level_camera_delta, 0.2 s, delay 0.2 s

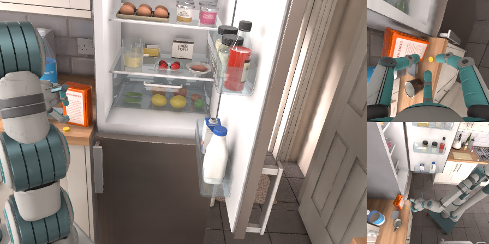R -390 595 1070, 30 71 64, -29 70 -65, 46, tips 0 -33 179, 28 17 179, -28 16 179. Camera 723, 5 49 87, 100 -10 0

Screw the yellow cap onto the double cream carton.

R482555532510475498501i500500500m500500500
